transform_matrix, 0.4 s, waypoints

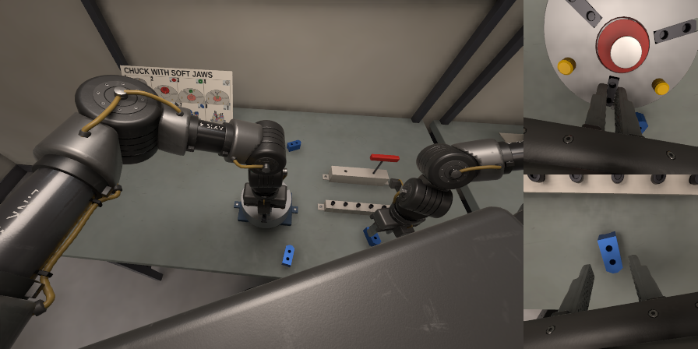R 227 -423 890, 0 0 -100, -15 -99 0, 46. L 380 -112 913, 1 -1 -100, -38 -92 0, 12. Base. Head -17 56. Camera 119 -22 1511, 54 -17 -83, -30 -96 0
right matrix: 0.988 -0.153 0.002 0.227 -0.153 -0.988 0.003 -0.423 0.002 -0.004 -1.000 0.890; gripper: 0.046
left matrix: 0.924 -0.383 0.007 0.380 -0.383 -0.924 -0.005 -0.112 0.008 0.002 -1.000 0.913; gripper: 0.012
base: 0.000 0.000 0.000
head: -0.301 0.970

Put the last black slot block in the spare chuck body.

right matrix: 0.988 -0.153 0.002 0.227 -0.153 -0.988 0.003 -0.423 0.002 -0.004 -1.000 0.888
left matrix: 0.924 -0.383 0.009 0.381 -0.383 -0.924 -0.007 -0.113 0.011 0.003 -1.000 0.913; gripper: 0.026
head: -0.288 0.968
